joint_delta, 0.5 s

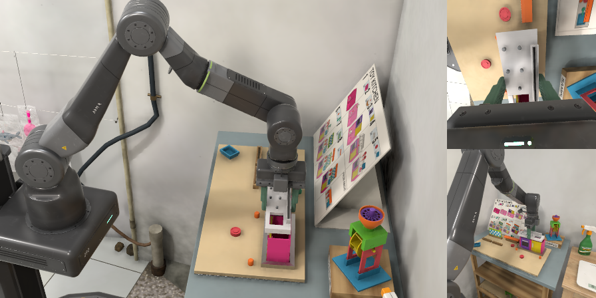R joints -15 45 72 1 64 -87, 600 86 126, 0 1 -100, 98 20 0, 58. Torso joints 474. Base. Camera 803 -1018 1090, -24 78 -58, 95 30 0

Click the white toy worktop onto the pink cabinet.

R507511487496503499490
